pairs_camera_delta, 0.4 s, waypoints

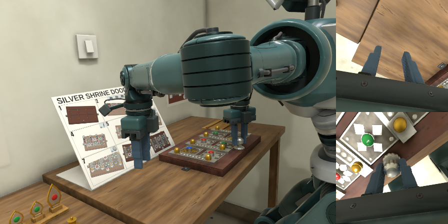R 260 105 903, 5 98 21, 91 -13 39, 29. L -65 121 630, 5 98 21, 29 -21 93, 40. Base. Camera 359, -5 -98 -21

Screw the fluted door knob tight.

R: position x=+0 y=+0 z=-2 rotation rx=+1.9 ry=+47.1 rz=+10.6 grip=-29 | L: position x=+0 y=+0 z=+0 | base forward=+0 left=+0 turn_left=+0.0
